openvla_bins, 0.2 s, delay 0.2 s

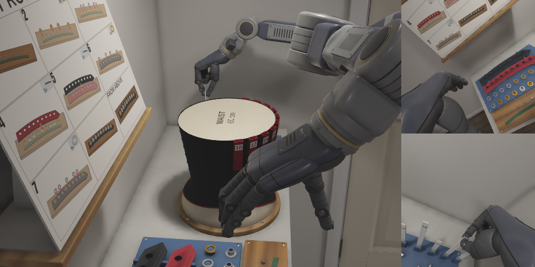R 15 -129 1437, -6 93 35, -96 -15 24, 0, tips 15 39 124, 17 51 125, 6 44 70, -10 40 63, -21 39 57. L 96 106 577, 5 89 46, 99 2 -15, 96, tips 15 12 123, 21 -106 124, 4 -106 125, -13 -107 122, -28 -104 102. Base. Camera 728, -5 -89 -46

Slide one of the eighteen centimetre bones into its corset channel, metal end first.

129 100 110 128 128 128 1 128 128 128 128 128 128 128 128 126 128 128 126 128 128 127 128 128 128 128 128 128 255 128 128 128 128 128 128 128 128 128 128 128 128 128 128 128 128 128 128
